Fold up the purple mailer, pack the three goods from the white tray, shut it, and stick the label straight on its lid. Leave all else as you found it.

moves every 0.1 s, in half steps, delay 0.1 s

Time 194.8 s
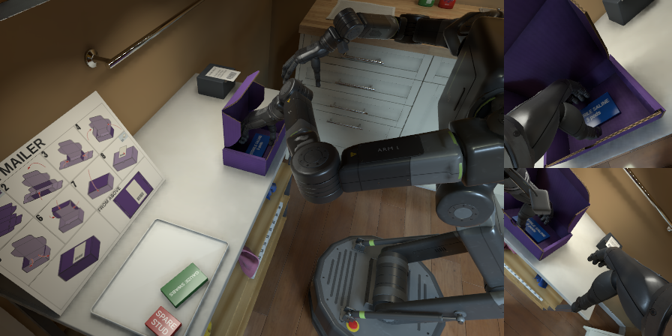C544 R543644500495600500401495509096t515491624i521602625m504603626r487603621l473601604e637612537 L507666454500600500594500466068t516495624i521412625m504412625r487411621l473412609e535615365

L534426410
L531454381
L517470368e506484375
L499480361e517482364
L481484363e527478367
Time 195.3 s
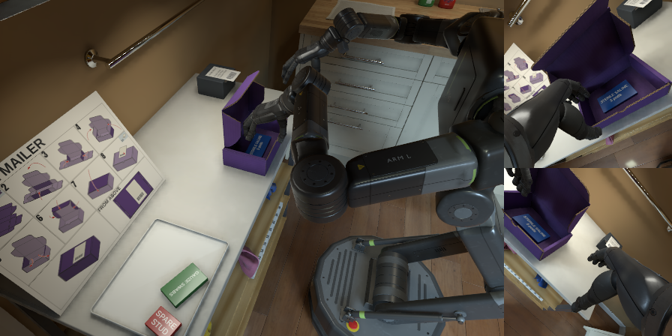C544 R543643500495600500401495509096t515491624i521602625m504603626r487603621l473601604e637612537 L513649430499600500594501466068t516495624i521412625m504412625r487411621l473412609e533607338

L463490369e536478372
L448492374500504498500e543476381
L438496377500508500500e550474389
L432498378500514500500e555472398
L430496376500518500500
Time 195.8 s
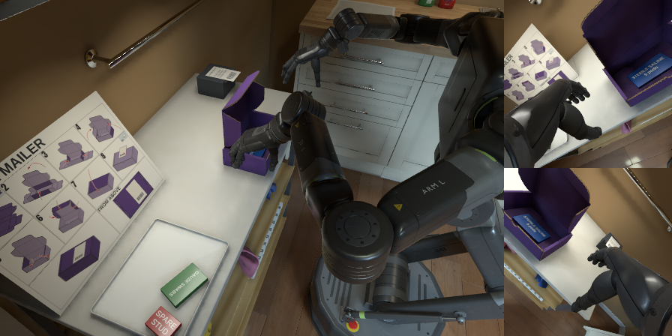C544 R543644500495600500401495509096t515491624i521602625m504603626r487603621l473601604e637612537 L502648400500600500593500462068t516495624i521412625m504412625r487411621l473412609e544601310

L430496376500520500500
L430496376500522500500
L432498380500522500500
L435498386500522502500
L440500393500520502500
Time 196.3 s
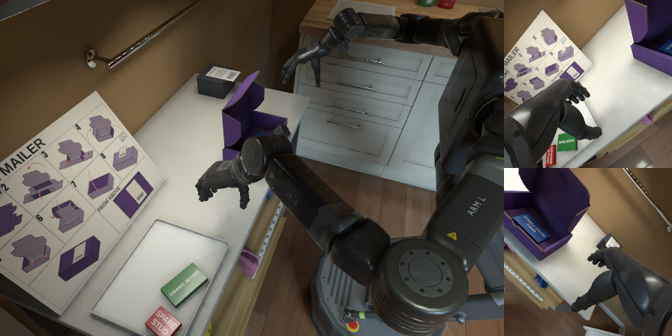C544 R543643500495600500401495509096t515491624i521602625m504603626r487603621l473601604e637612537 L486647373501600500586499448068t516495624i521412625m504412625r487411621l473412609e554597297

L442502401498518502500
L445506407498516500500
L451516412498514500500
L454524416500514500500e495504507
L457530424500514502500
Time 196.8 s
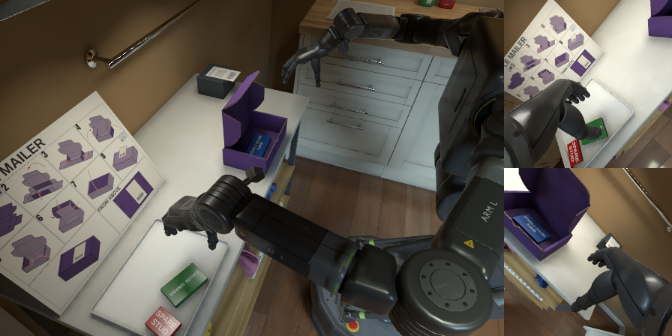C544 R543643500495600500401495509096t515491624i521602625m504603626r487603621l473601604e637612537 L471650347501600500577500436068t516495624i521412625m504412625r487411621l473412609e557597295

L461530431500512502500
L476520456
L492508481
hold
hold
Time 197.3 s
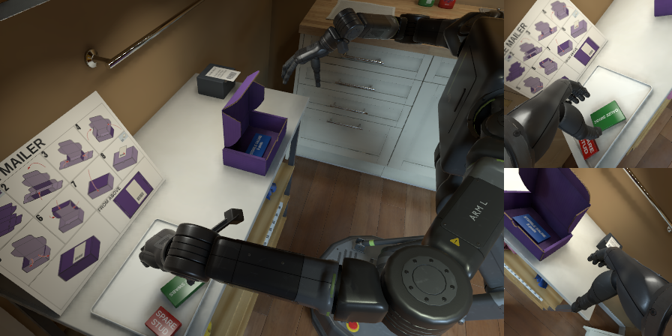C544 R543644500495600501401495509096t515491624i521602625m504603626r487603621l473601604e637612537 L465655335500600501573500431068t516495624i521412625m504412625r487411621l473412609e555599297

L502496502
hold
hold
L500496504
hold
hold
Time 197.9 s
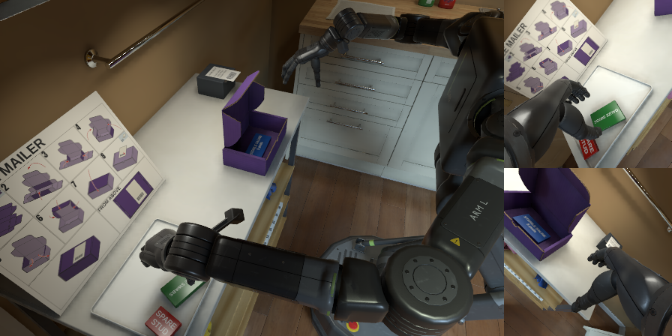C544 R543643500495600500401495509096t515491624i521602625m504603626r487603621l473601604e637612537 L465655336500600500573500431068t516495624i521412625m504412625r487411621l473412609e554599297

hold
L502538500t499502500i500498500m500498500r500498500l499495499
L502576500
L502588500
L500568502
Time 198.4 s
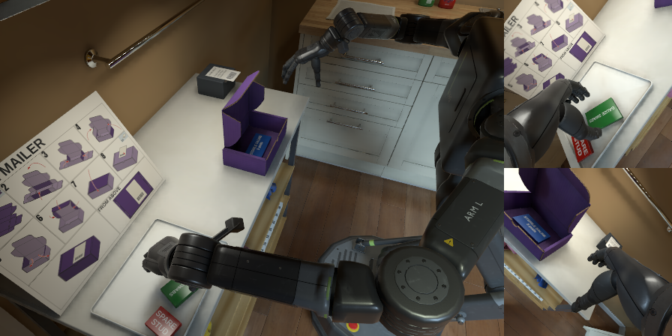C544 R543643500495600500401495509096t515491624i521602625m504603626r487603621l473601604e637612537 L465666336500600500573500431072t515497625i521410625m504410625r487410621l472408608e554603299

L502544500
L502530502
L502514500
hold
hold
